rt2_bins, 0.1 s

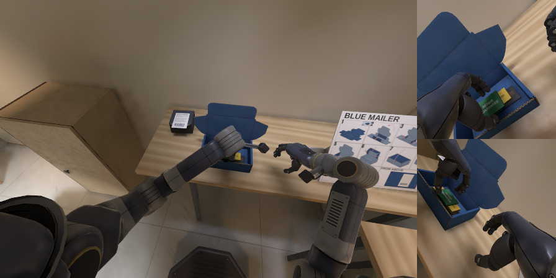R 488 -216 109, 17 16 -97, 87 44 23, 51, tips 15 14 125, 24 80 125, 6 80 126, -10 40 66, -22 39 60. L 520 -24 95, 4 -1 -100, -100 8 -4, 50, tips 15 -14 125, 24 -81 126, 6 -78 126, -10 -40 66, -22 -39 60. Base. Camera 110 12 630, 65 11 -75, 16 -99 0

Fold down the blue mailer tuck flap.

0 135 132 135 137 123 135 102 128 128 128 128 128 128 128 128 128 128 128 128 128 128 128 124 126 128 128 126 125 142 128 128 128 128 130 128 128 130 128 128 128 128 128 128 128 128 128 128
